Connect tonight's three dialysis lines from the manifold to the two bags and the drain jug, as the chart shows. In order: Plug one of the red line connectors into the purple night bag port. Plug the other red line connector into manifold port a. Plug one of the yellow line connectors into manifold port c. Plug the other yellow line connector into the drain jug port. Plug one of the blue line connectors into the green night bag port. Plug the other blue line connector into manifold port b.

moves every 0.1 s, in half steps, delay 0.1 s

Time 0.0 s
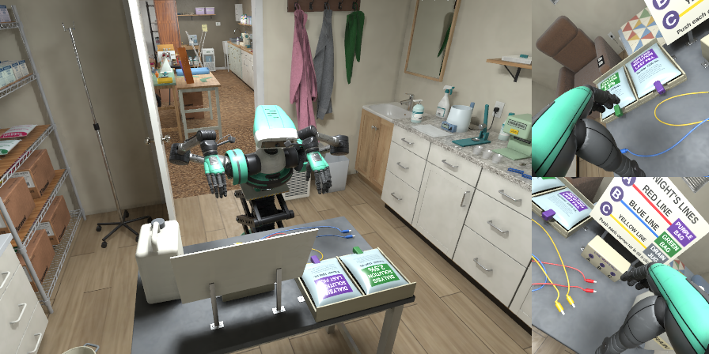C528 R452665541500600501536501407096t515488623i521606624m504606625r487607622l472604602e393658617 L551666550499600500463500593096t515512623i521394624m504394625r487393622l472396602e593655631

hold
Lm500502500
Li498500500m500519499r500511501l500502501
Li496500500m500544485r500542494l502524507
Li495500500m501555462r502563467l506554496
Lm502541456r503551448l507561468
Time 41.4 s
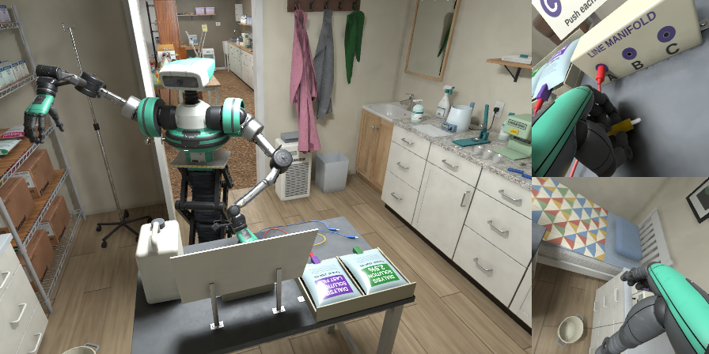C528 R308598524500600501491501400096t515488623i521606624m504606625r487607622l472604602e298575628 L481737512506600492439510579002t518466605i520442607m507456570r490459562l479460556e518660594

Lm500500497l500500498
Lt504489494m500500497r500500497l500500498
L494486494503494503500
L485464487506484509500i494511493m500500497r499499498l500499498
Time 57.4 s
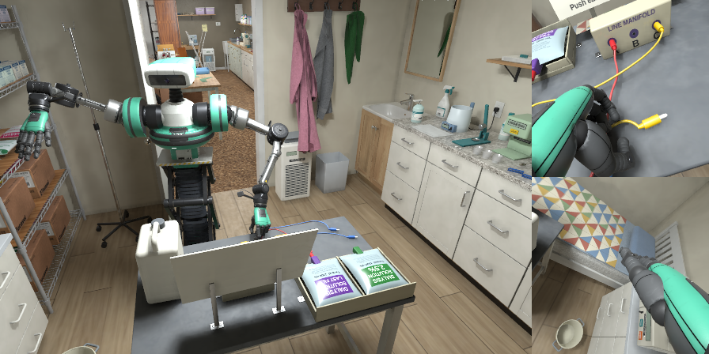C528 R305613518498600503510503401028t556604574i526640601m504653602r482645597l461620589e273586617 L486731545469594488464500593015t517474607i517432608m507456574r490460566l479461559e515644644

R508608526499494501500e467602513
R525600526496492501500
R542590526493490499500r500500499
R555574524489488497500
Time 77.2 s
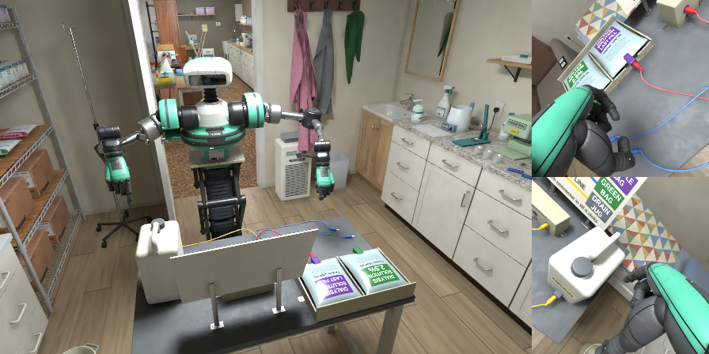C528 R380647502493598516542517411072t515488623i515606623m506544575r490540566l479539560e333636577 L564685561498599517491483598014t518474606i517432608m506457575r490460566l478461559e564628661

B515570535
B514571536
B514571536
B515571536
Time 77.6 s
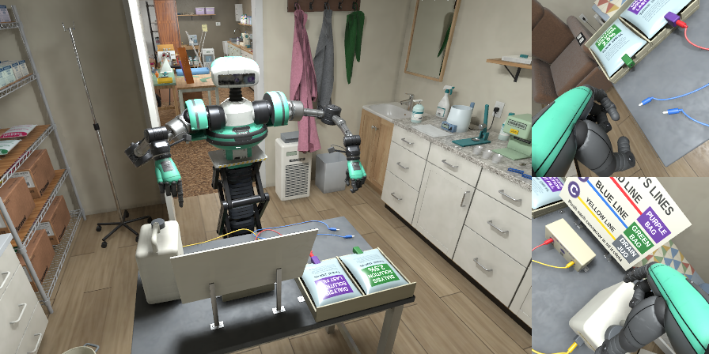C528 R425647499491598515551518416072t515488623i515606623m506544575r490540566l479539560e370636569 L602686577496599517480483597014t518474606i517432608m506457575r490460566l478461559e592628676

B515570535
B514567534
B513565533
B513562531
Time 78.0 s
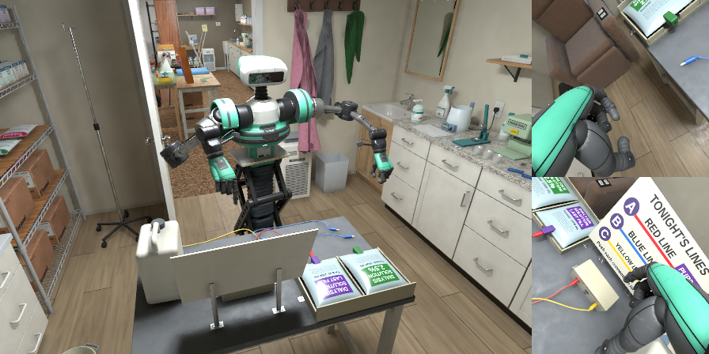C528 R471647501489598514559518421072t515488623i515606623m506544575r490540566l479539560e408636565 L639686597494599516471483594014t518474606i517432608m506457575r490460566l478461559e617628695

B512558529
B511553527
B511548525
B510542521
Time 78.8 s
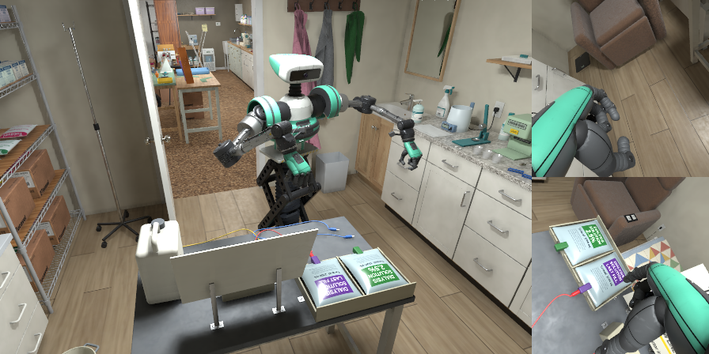C528 R532647512487598512570518431072t516488623i515606623m506544575r490540566l479539560e461636565 L685686630492599515457483589014t518474606i517432608m506457575r490460566l478461559e650628724

B502510505
hold
hold
hold
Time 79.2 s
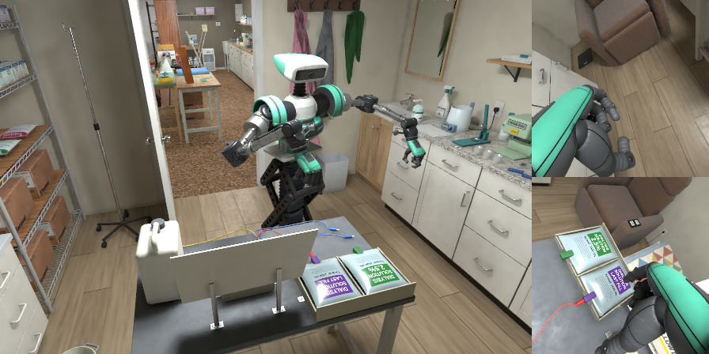C528 R539647514487598512571518432072t515488623i515606623m506544575r490540566l479539560e467636566 L690686635492599515456483588014t518474606i517432608m506457575r490460566l478461559e653628728

hold
hold
hold
hold
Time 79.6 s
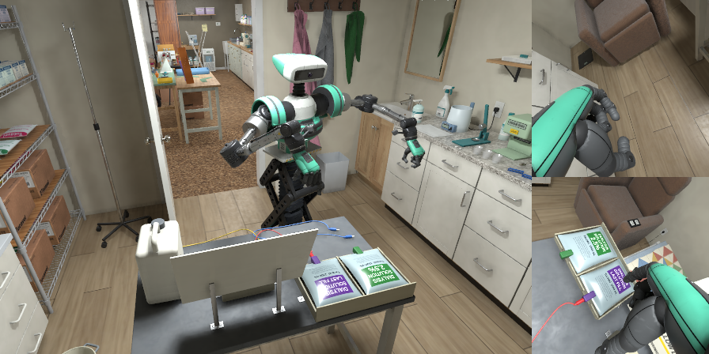C528 R539647514488598512571517432072t515488623i515606623m506544575r490540566l479539560e467636566 L689685634492599515456483588014t518474606i517432608m506457575r490460566l478461559e653628728

hold
hold
hold
hold
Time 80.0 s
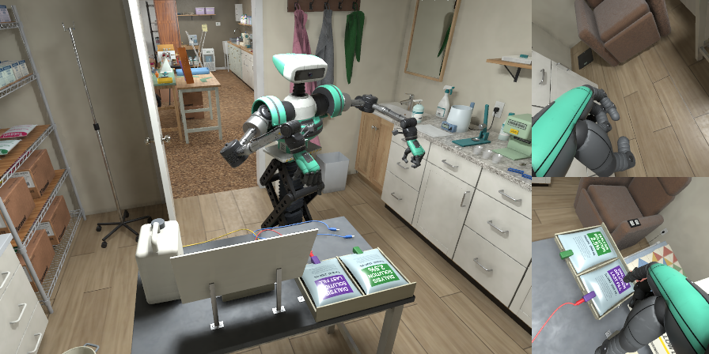C528 R538647514488598512571517432072t515488623i515606623m506544575r490540566l479539560e467636566 L689685634492599515456483588014t518474606i517432608m506457575r490460566l478461559e653628728

hold
hold
hold
hold
hold
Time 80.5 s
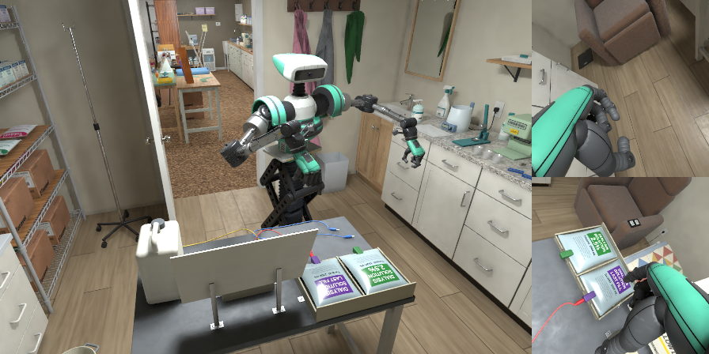C528 R539647514488598512571517432072t515488623i515606623m506544575r490540566l479539560e467636566 L689686634492599515456483588014t518474606i517432608m506457575r490460566l478461559e653628728

hold
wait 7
R517528514t500506502i500494502
R534560528t500513502i500486502
R548586540500506497500t500515500i500483497
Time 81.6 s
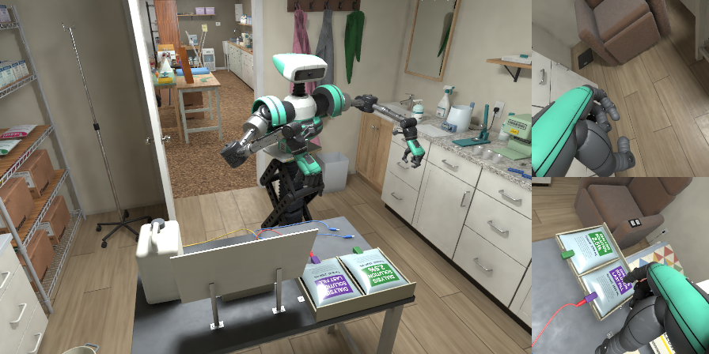C528 R541651516487598512571517432067t515491624i515603625m506544575r490540566l479539560e467637566 L689685634492599515456483588014t518474606i517432608m506457575r490460566l478461559e653628728

R556600546501514493500t500512497i500487495
R559608551503520489500t499509492i500490487
R558608550503526486500t500510486i501489486
R556608548503534483500t500510486i501490489
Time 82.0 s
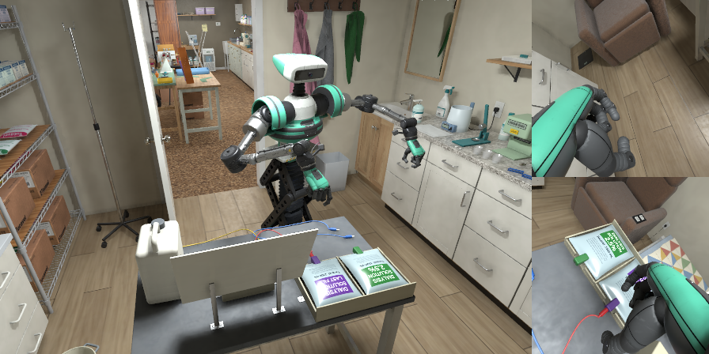C528 R553673526494599514564515425040t515508619i515582616m506544575r490540566l479539560e466645570 L689686634492599515456483588014t518474606i517432608m506457575r490460566l478461559e653628728

R556608551503538480500t501511490i501490495
R556608551502542476500t501512495i501491499
R555610550499546473500i501494499
R552612550496548473500t501503499i501497500
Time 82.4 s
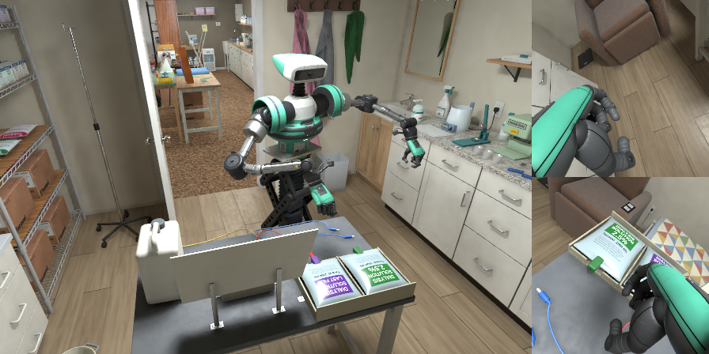C528 R565696536514598515542508409020t516522607i517570608m506544575r490540566l479539560e467657577 L689686634492599515456483588014t518474606i517432608m506457575r490460566l478461559e653628728

R552612550494546477500i500499500
R551608548494536483500t500499500i500499500
R548602543496522490500t500501500
R537584531t500502499i501496498m500500499r500500499l500500499e537536534
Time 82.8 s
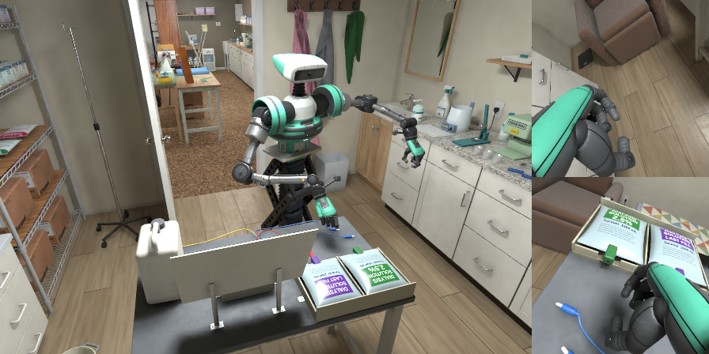C528 R577718547532595506515501401017t517523606i517568608m506544575r490540566l479539560e474673590 L689685635492599515456483588014t518474606i517432608m506457575r490460566l478461559e653628728

R525564520t500502500i500499500e527520519
R511536509t500502499i500498499e514510509
Rt500501501i499502501e504504504
Rt500501500r500500501
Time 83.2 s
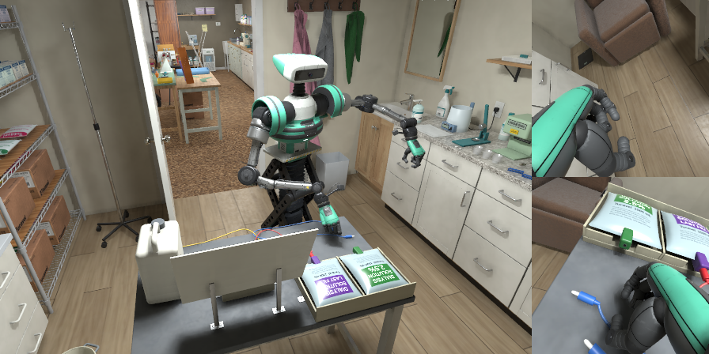C528 R581730550532595504513500401014t517526606i517566607m506544574r490540565l478539559e480679596 L689686634492599515456483588014t518474606i517432608m506457575r490460566l478461559e653628728

hold
hold
hold
R518500499
R537504497
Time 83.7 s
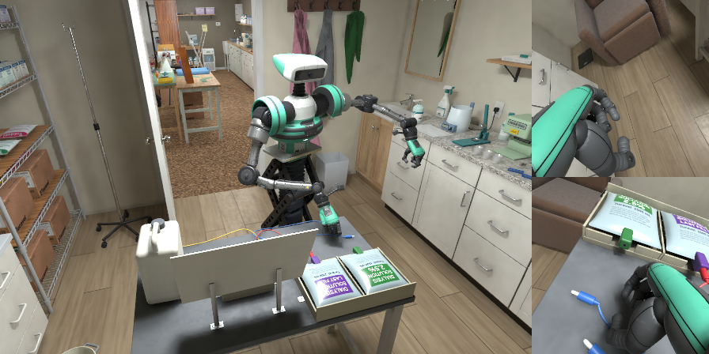C528 R581730550532595504513500401014t517527606i517568608m506544574r490540566l478539559e480679596 L689686635492599515456483588014t518474606i517432608m506457575r490460566l478461559e653628728

R554514498
R557524498
R542534500
R523538500
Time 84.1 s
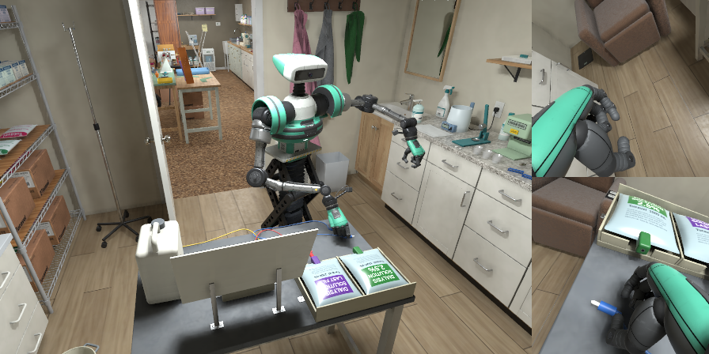C528 R592734550532595504513500401014t517527606i517568608m506544574r490540566l478539559e490681596 L689686635492599515456483588014t518474606i517432608m506457575r490460566l478461559e653628728

R508534500499500499500
R503524500
R500520500
R500516500
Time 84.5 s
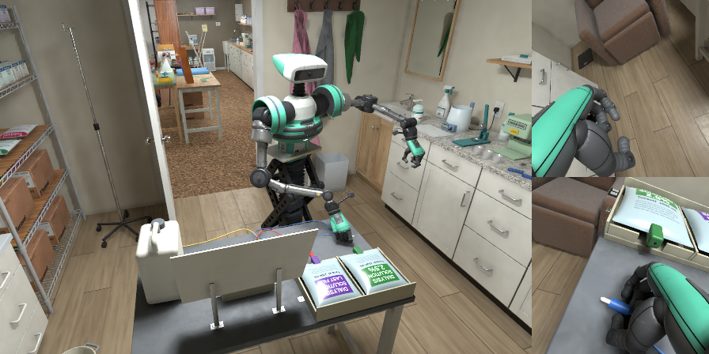C528 R594740550533594504513500401014t517527606i517568608m506544574r490540566l478539559e494683597 L689685635492599515456483588014t518474606i517432608m506457575r490460566l478461559e653628728

hold
R497514500t500499502
hold
Ri500500501
Rt500501502i500498501
R496512501t500504502i500496501
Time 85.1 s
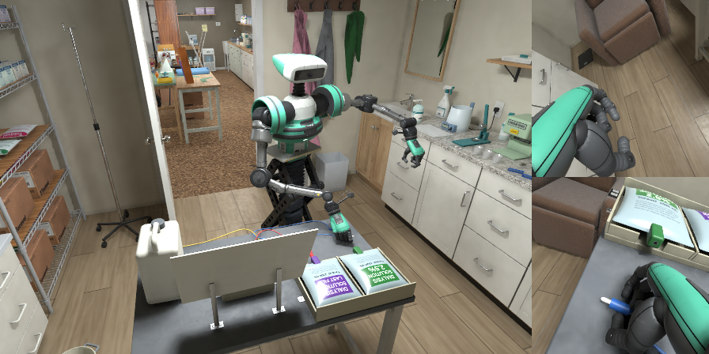C528 R594740550533594504513499401013t518527605i517567607m506544574r490540566l478539559e494683598 L689685635492599515456483588014t518474606i517432608m506457575r490460566l478461559e653628728

R494510500t500504501i500495500
R493510499i501495500
R493508499t499503500i500495500m500500501e494496494
Ri501495501
